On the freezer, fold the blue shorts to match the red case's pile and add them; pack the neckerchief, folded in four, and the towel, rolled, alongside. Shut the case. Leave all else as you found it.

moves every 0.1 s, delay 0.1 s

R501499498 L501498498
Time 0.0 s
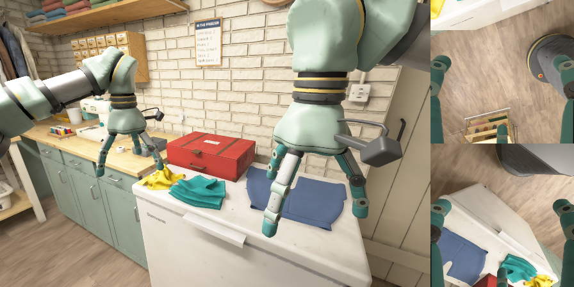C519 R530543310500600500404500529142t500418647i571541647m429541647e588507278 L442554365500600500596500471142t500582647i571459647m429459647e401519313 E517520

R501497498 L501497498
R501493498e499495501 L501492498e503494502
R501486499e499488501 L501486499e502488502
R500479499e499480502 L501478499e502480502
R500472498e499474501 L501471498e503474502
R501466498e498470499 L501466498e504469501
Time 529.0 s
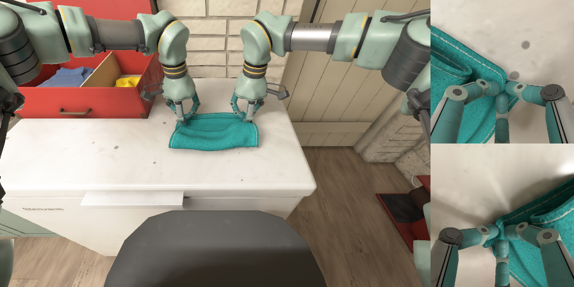C547 R521595365497600500414498450009t500485643i510506642m490506642e577526320 L473594364503600500413503549008t500514643i510494642m491494642e418523318 E500548

Rt500504499i496498498m505497498 Lt500506503i507496504m493496504
R501499498t500506498i493496497m508495496 Lt500502501i502499502m497499502
Rt500509497i489494495m511493494 Lt500497499i496503499m503502499
Rt500515493i482490489m518489488 Lt500490496i487508493m513507493
R500499498 L500499498t500486493i482510488m517510489
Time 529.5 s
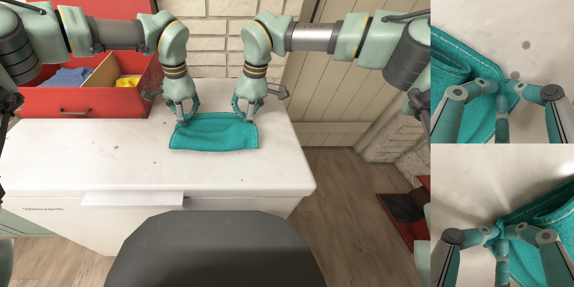C547 R521595364497600500414498450007t500487644i509505642m491505643e577526320 L473594363503600500413503549011t500515644i511494644m489494644e418523318 E500548

Rt500517491i480489486m521488486 L500499498t500486493i483510488m517510489
Rt500518489i478488484m522487483 Lt500488494i484508489m516509490
R500499498 Lt500490495i485507491m515508491
Rt500519488i477487483m523487482 Lt500487492i482509487m518509487
Rt500520488i477487482 Lt500485491i479510485m520511485
Rm524486481 L500499498
R500499498 Lt500484490i478511483m521511483
Lt500483490m522512483
Lt500483489m522512482
hold
Li477511482
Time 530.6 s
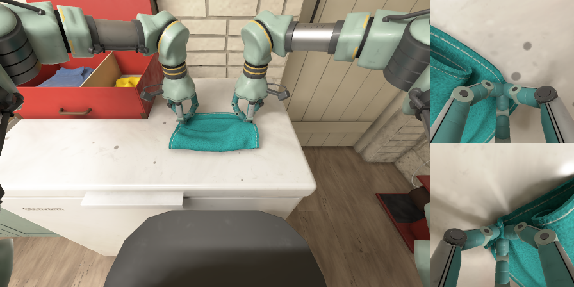C547 R521595364497600500414498450005t500488644i509505642m492505643e577526319 L473595363503600500413503549000t500508643i505499642m495498642e418523318 E500548

R500499498 L500499498
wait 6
R500495499 L500495499e503496499
R500490498501500501500 L500490499501500499500
R500484498502500502500 L500483499502500498500
R501479498503500503500 L499478498503500497500
R500475497503500503500 L499474498503500497500
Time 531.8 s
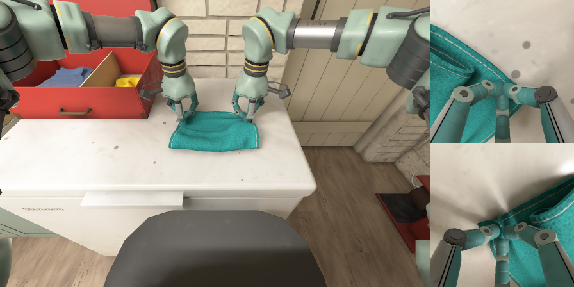C547 R521592364496600501414497450005t500488644i509505642m492505643e578525319 L473592363504600501413503549000t500508643i505498642m495498642e418520317 E500548

R500471497504500504500 L499472498504500497500t500505504i504496505m496497505
R500470497504500503500 L500471498504500497500t500503504i502497505m497497505
R501470497505500503500 L500471497505500497500t500502503i501498504m498498504
R501470496505500503500 L500470497505500497500t500497501i497501501m502501501
R501471496505500503500 L499470497505500497500t500495500i496502500m504502500
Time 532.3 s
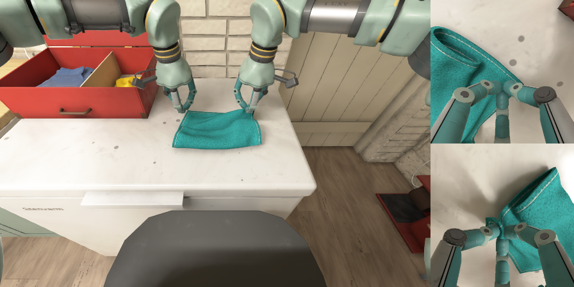C547 R521582363492599506414496449005t500488644i509505642m492505643e582520316 L473582363508599506413504549003t500511646i508496647m492495646e414515314 E500548

R500477497 L499477497504500498500t500495500i496502500m504502500
R500486498502500501500 L500486497t500496498i495503497m505503497
Lt500495497i493504496m506504496
R500498499 Li493504496m507504496
Lt500495498
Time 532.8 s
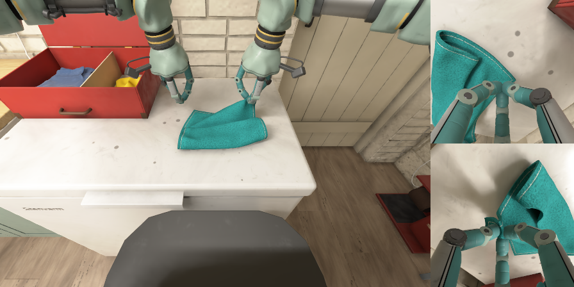C547 R521574363489599511414496449005t500488644i509505642m492505643e584516314 L473574362511599511413504550000t500508647i506497647m494497647e412511311 E500548

L500499499m506503497
hold
hold
hold
hold
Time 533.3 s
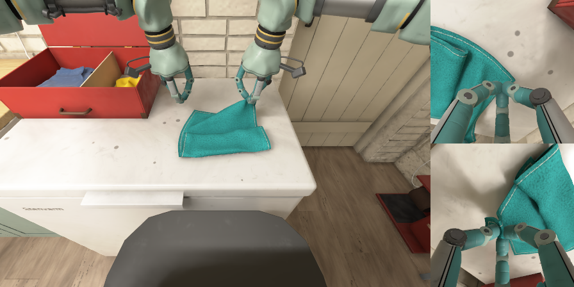C547 R521574363489599511414496449005t500488644i509505642m492505643e584516313 L473574362511599511413504550000t500508647i506497647m494496647e412511311 E500548

hold
R500498499
hold
Lt500496498i494504497m505503497
L501498499500501500500t500503499i501500498m499500498
L502499499499502501500t500515500i512493500m487493500
L504499499499504501500t500519500i520488499m480489500
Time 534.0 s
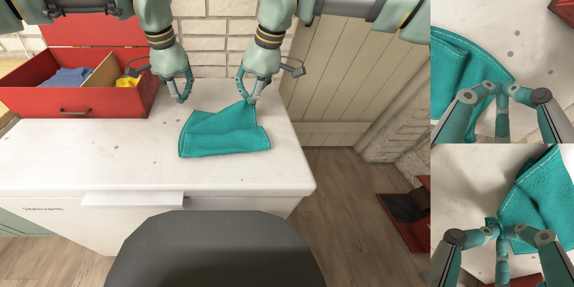C547 R521574363489599511414496449005t500488644i509505642m492505643e584516313 L473574362511599511413504550001t500509647i507497647m493496646e412511311 E500548

L505500500499505502500t500520500i519489500m481489500
L506502500498506502500t500511500m488493500
L507503500498507503500
L507504500498507503500
L507505500498508502500
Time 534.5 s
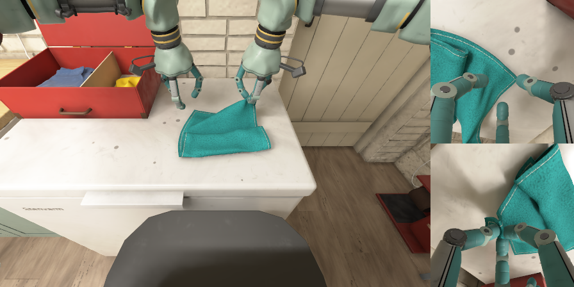C547 R521574363489599511414496449005t500488644i509505642m492505643e584516313 L475575363509599508417503556045t500530647i527485646m473485646e415511312 E500548

L506506500498508502500
L506507500498508502500
L506508499498507503500
L506509499498507503500
L505509499498507503500
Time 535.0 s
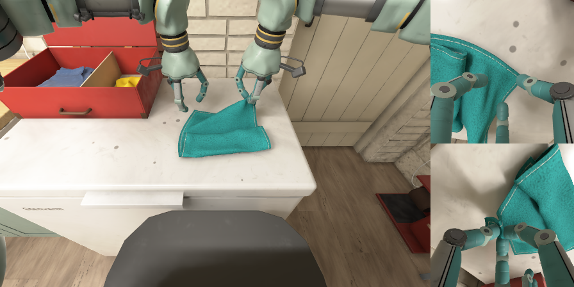C547 R521574363489599511414496449005t500488644i509505642m492505643e584516313 L478578363506600504424502565046t500531647i527485647m473485646e420513315 E500548

L505510499498507502500
L505510500498507502500
L505511499498507502500
L505513499498506502500
L506515499
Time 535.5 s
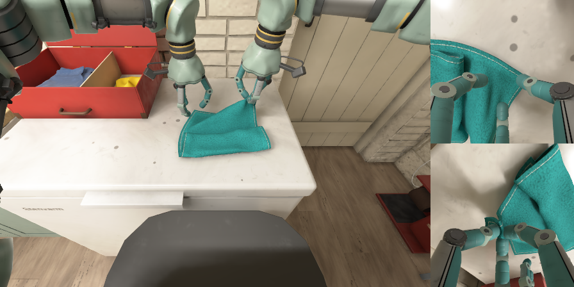C547 R521574363489599511414496449005t500488644i509505642m492505643e584516313 L480583363503600500431502572046t500531647i527485647m473485646e425515317 E500548

L505517499
L504519499
L502520498
L501519498
L500515499
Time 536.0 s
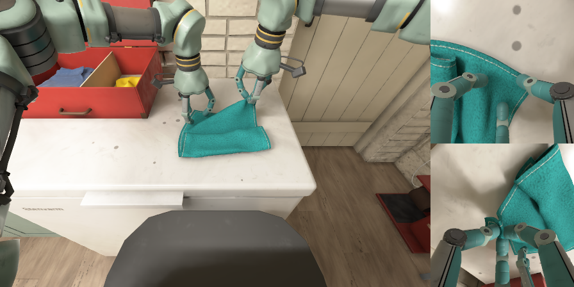C547 R521574363489599511414496449005t500488644i509505642m492505643e584516313 L482590363502600499433502574046t500531647i527485647m473485646e427519319 E500548

L500511499
L500506499
hold
Lt500501500
hold
Li500499500m501500500
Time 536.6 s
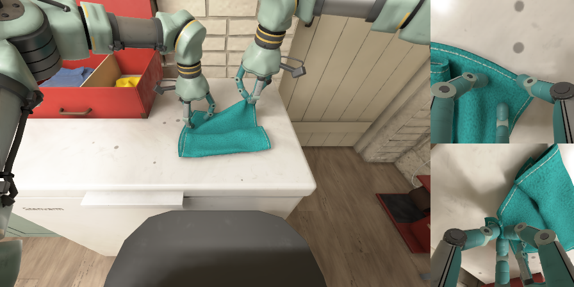C547 R521574363489599511414496449005t500488644i509505642m492505643e584516313 L482594363502600500433501574046t500531647i527485646m473485646e427522320 E500548

hold
Lt500497499i496501499m504502499
Lt500491497i489506496m511506496
Lt500485495i482510493m518510493
Lt500486495i483510492m517510492
Lt500487495i484509492m516509492
Ri477487482 Lt500494499i494504498m507504498
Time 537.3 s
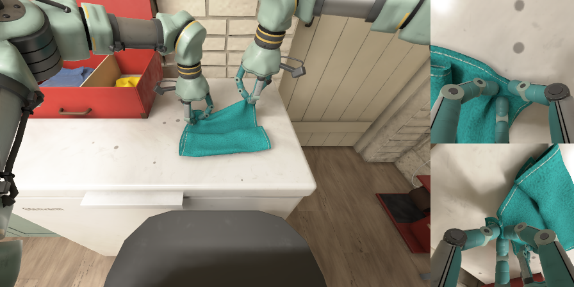C547 R521574363489599511414496449005t500488644i509505642m492505643e584516313 L482594363502600499433502574012t500516641i511494640m488493640e427522320 E500548

Lt500499501i499500502m502501501
Lt500503504i503497505m497498504
Lt500503503i504497504
Lt500502503i504498504m496498504
Lt500502501i503498502
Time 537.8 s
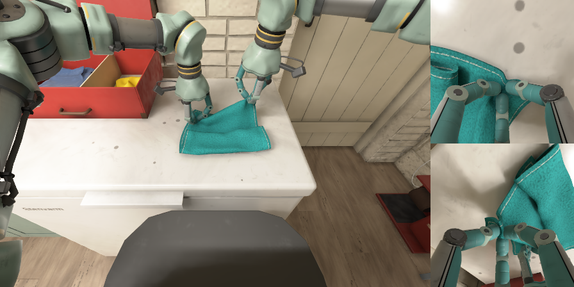C547 R521574363489599511414496449005t500488644i509505642m492505643e584516313 L482594363502600499433502574009t500514644i510494642m490494642e427522320 E500548

Lt500504502i504498502m495497503
Lt500505503i504497503m494497504
Lm494496504
Lt500500501i499501500m500500501
Lt500490496i487508493m514507493
Lt500483491i478513486m523512486
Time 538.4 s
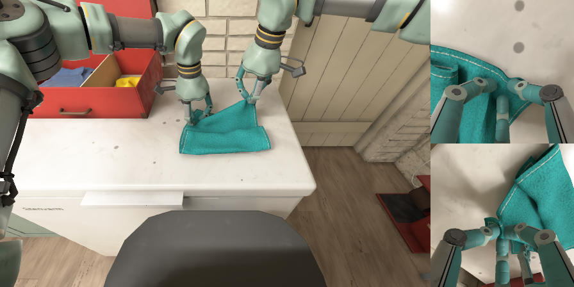C547 R521574363489599511414496449005t500488644i509505642m492505643e584516313 L482594363502600499433502574018t500517646i514491646m485492646e426522320 E500548

Lt500486493i483510490m518510489
Lt500490495i487507492m514507491
Lt500491496i488506493m512506493
Lt500505503i504496504m496497504
Lt500499500i497500500m503501499
L499499498t500504502i504497503m497497503
Lt500496498i495502497m506503497
Lt500490495i488507492m513507492
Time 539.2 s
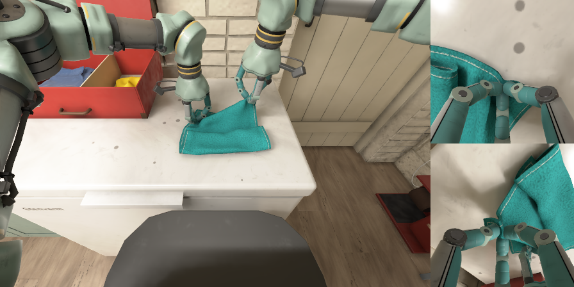C547 R521574363489599511414496449005t500488644i509505642m492505643e584516313 L482594363502600499433502574002t500510644i508496644m493496644e426522320 E500548

Lt500489494i485508490m515508490
Lt500488493i484509489m516509488
Lt500483490i478511483m522512482
Lt500482489i477512482m523513481
Lt500482488i477512481m524513480
Lt500482488i476513481
hold
hold
Li476513480
Lm524513479
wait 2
L500497499t500485490i480511483m521511483
L500495499t500500498i495502495m505502495
L499493499t500517502i514491502m486491502
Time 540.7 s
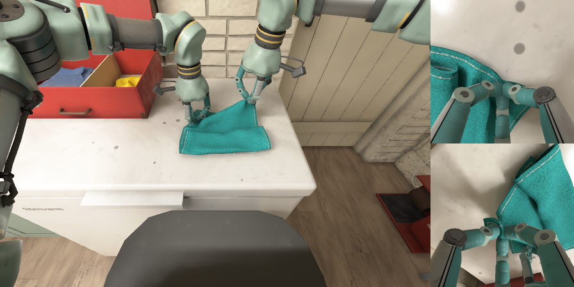C547 R521574363489599511414496449005t500488644i509505642m492505643e584516313 L482594363502600499433502574000t500507643i505498643m495498643e426522320 E500548

L499492499t500522503i521487504m479487504
L498492499t500520503m480488504
L497493499t500511502
L497494500
L496496500
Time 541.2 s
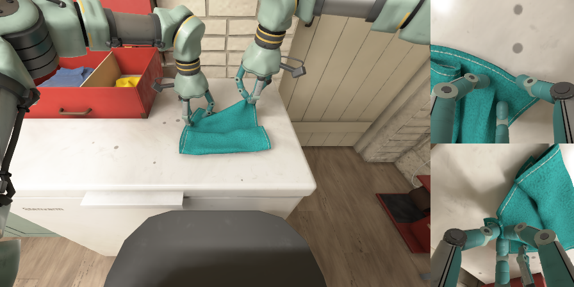C547 R521574363489599511414496449005t500488644i509505642m492505643e584516313 L481592363502600499433502574043t500530646i525486646m474485646e426520319 E500548

L496497500
hold
hold
L499499499
L499499499
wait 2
L501499500
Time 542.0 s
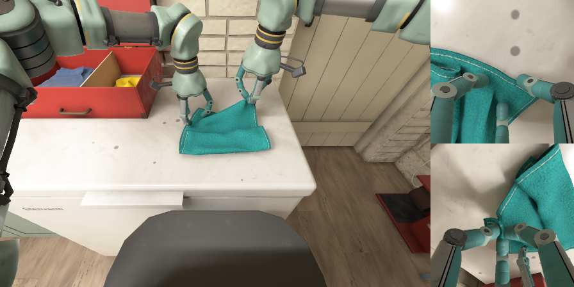C547 R521574363489599511414496449005t500488644i509505642m492505643e584516313 L480591363502600499433502574045t500531647i526485646m473485646e425520319 E500548

L502500501500501499500
L503501503500502499500
L504502504500503498500
L503504504500503498500
L503505502
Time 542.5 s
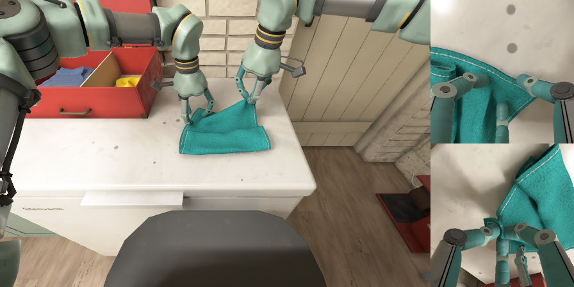C547 R521574363489599511414496449005t500488644i509505642m492505643e584516313 L481592365503600499434503575045t500531647i526485646m473485646e426521319 E500548

L501506501
L501506500
hold
L500502499500500500500
hold
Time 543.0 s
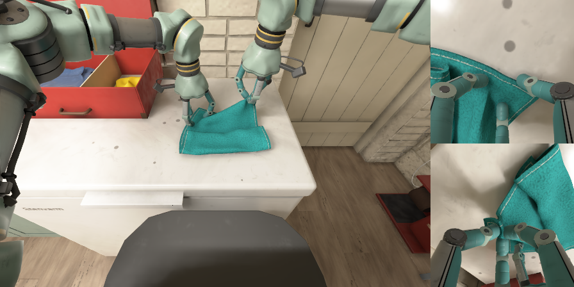C547 R521574363489599511414496449005t500488644i509505642m492505643e584516313 L482594366504600499435504576046t500531647i527485646m473485646e427523320 E500548

hold
Lt500496499i497501499m503502499
Lt500491497i490505497m509505497
Lt500487495i484509494m516509494
Lt500488496i485508494m515508494
Lt500494499i493504498m508504498
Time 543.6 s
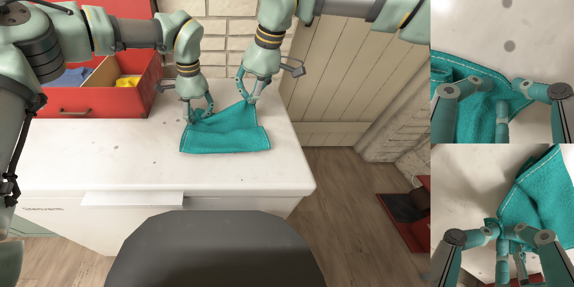C547 R521574363489599511414496449005t500488644i509505642m492505643e584516313 L482595366504600499435504576023t500521643i516491643m483490643e427523320 E500548

Lt500500501i500500501m500500501
Lt500502502i504498503m498499502
Lt500502502i504498503m498499502
Lt500503502i504498503m497499502
Lt500506502i506496503m494497502
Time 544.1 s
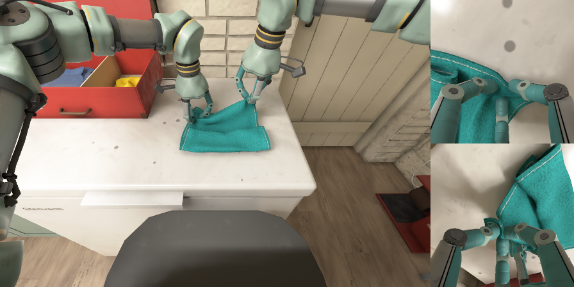C547 R521574363489599511414496449005t500488644i509505642m492505643e584516313 L482595366504600499435504576020t500519644i515492643m484491644e427523320 E500548

Lt500507502i508495503m493496502
Lt500507501m493496502
Lt500506501i507496502m495497502
Lt500502501i503498502m498499501
Lt500496499i496502499m505503498
Lt500489497i488507496m513508495
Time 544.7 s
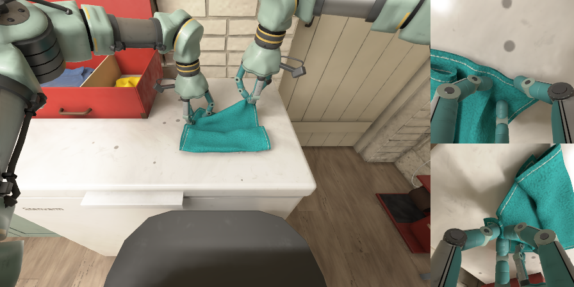C547 R521574363489599511414496449005t500488644i509505642m492505643e584516313 L482594366504600499435503576035t500527646i521488646m477487646e427523320 E500548

Lt500484494i482511491m519511491
Lt500485494i482511490m518511490
Li488507494m513508493
Lt500496499i494503498m509504496
Lt500497500i495502499m508503498
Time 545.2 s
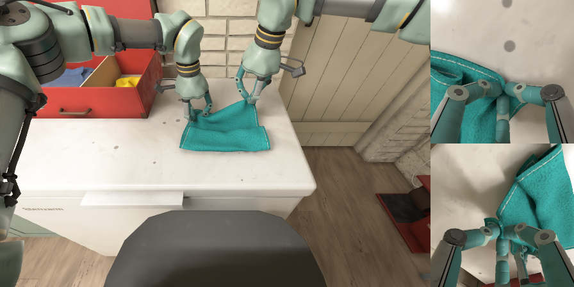C547 R521574363489599511414496449005t500488644i509505642m492505643e584516313 L482595366504600499435504576007t500513642i508496641m488495642e427523320 E500548

Lt500495499i493503497m510504496
L499500499t500490496i487506493m516508492
Lt500487493i484508490m519510488
Lt500486493i483509489m520510487
Lt500484491i480511486m522512484
L499501499t500482490i478512484m524513482
Lt500482489i478513483m525513481
Li477513483
Lt500482489m525514481
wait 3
Lm526514481
hold
Li477513482
hold
Lt500481488
hold
hold
L498497498500498500500
R500498499 L496492498500496499500
R500497499499500499500 L494485497501492499500
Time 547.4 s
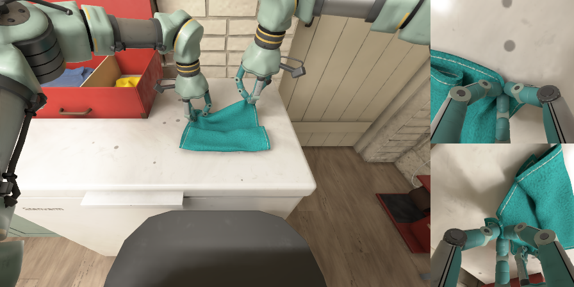C547 R521574363489599511414496449005t500488644i509505642m492505643e584516313 L482594366504600499435504576005t500511643i508496642m489495644e427523320 E500548

R500495499 L493479496502490498500
R499494499499500498500 L492473495502488498500
R499494498499500499500 L492470494502488497500
R499493498 L491469494503488497500m525513480
R500492499501500501500 L490469494504489497500
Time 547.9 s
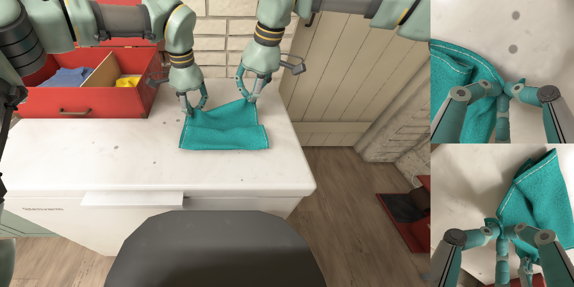C547 R521572363491599510414497449005t500488644i509505642m492505643e583515313 L479586365507600502425504566004t500511643i508496642m490496644e422519318 E500548

R500490499502500501500 L490468494505490497500
R500489499503500502500 L490468494505491497500
R500487498503500502500 L491468494505491497500
R500486498503500502500 L493469495505492497500
R500485498503500501500 L495469497505493497500
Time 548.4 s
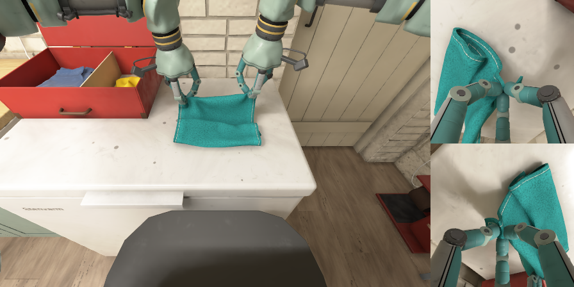C547 R521569363489599512414496449005t500488644i509505642m492505643e584513312 L475574363510599510417504555004t500511643i508496642m490496644e415512312 E500548

R500483499504500501500 L497468498505495498500
R500480500505500501500 L498468499505497498500
R500477501505500502500 L498468501505499498500
R500474502505500502500 L498468502506500498500
R500471503505501502500 L499467503506500499500
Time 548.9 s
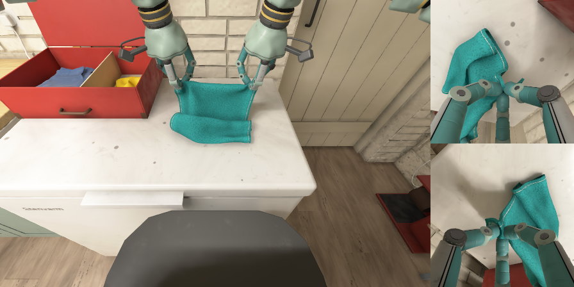C547 R521562363487598517414498449005t500488644i509505642m492505643e585510310 L474561363513598517413503550004t500511643i508496642m490495644e412506308 E500548

R500468504506501501500 L499467504506500499500
R501467505506500501500 L500467505505499499500
R501466506506500501500 L499468506505499499500
R501465507506500501500 L499468507505500499500
R500465507506500501500 L499469508506500499500
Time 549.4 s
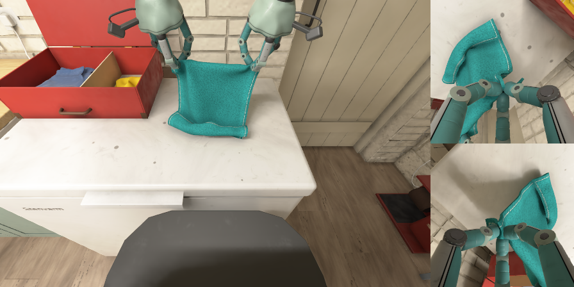C547 R521550366485596525414500449005t500488644i509505642m492505643e585505307 L474548365515596525413500549004t500511643i508496642m490496644e412500305 E500548

R500465507506500501500 L499468508506500498500
R500467507505500502500 L500469507506499498500
R500467508506500502500 L500469507506500498500
R500469508506501501500 L500470508506500499500
R500470509507501500500 L500470509506500500500
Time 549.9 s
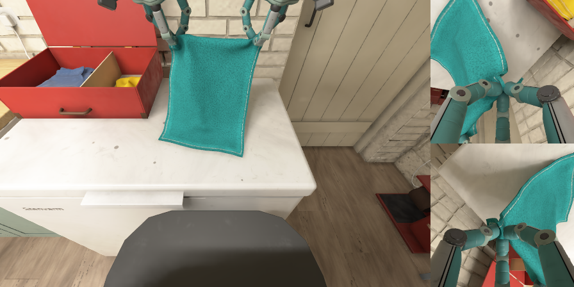C547 R521536369483593532414502449005t500488644i509505642m492505643e582499305 L474536369517593532413499549004t500511643i508496642m490496644e414496302 E500548

R500471509507501500500 L500470510507499500500
R500472510507500500500 L500471510507499500500m525513480
R500471511507501500500 L500472511507499500500
R500471512507501500500 L500472512507499500500
R500472514507501500500 L499471513507499500500
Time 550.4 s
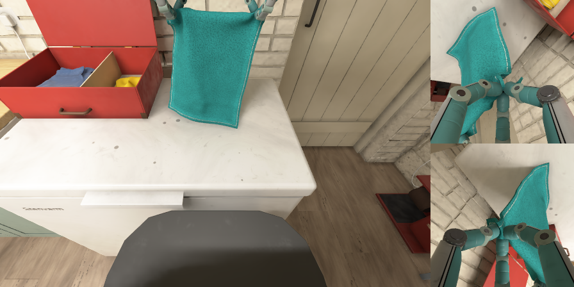C547 R521524374483590541413506451005t500488644i509504642m491505643e578495303 L474524374517590541413494548004t500511643i508496642m490496644e418492300 E500548

R501472514507500500500 L499472514507499500500
R501472515507500500500 L500472515507500500500
R500473515507501500500 L500473516507500500500
R500473517507501500500 L500473516507499500500
R500473517507501500500 L499473517507499500500
